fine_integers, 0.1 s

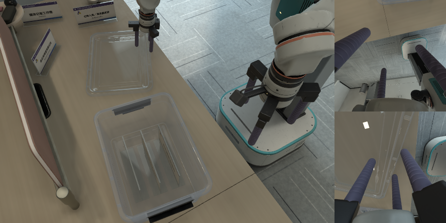R 616 -356 44, 10 -4 -99, -80 -60 -5, 68. L 636 361 392, 0 0 -100, 0 -100 0, 116. Camera 997 566 949, -26 -50 -83, -88 48 -1
61612,-35604,4410,-28031,13951,-1623,6840,63552,36054,39207,31407,-2,-28,11600

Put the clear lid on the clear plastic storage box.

61699,-35595,3622,-28030,13952,-1617,6840,63582,36070,39187,31408,-4,-13,11600
